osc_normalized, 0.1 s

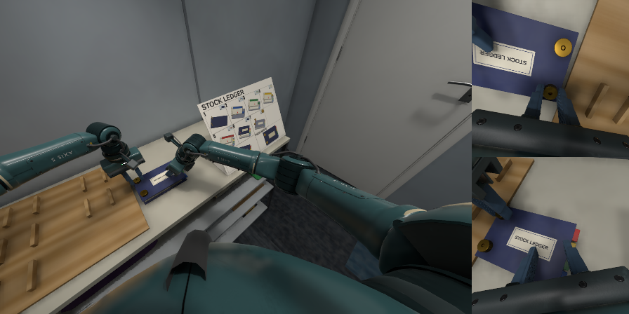R 570 144 42, 33 56 -76, 86 -50 0, 44. L 545 274 44, 0 1 -100, -51 86 1, 24. Base. Camera 109 -17 522, 70 -15 -70, -21 -98 0

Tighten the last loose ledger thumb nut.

[0.000, 0.000, 0.000, 0.000, 0.000, 0.000, 0.20, -0.001, -0.003, 0.000, -0.001, 0.006, -0.356, 0.68, 0.000, 0.000, 0.000]
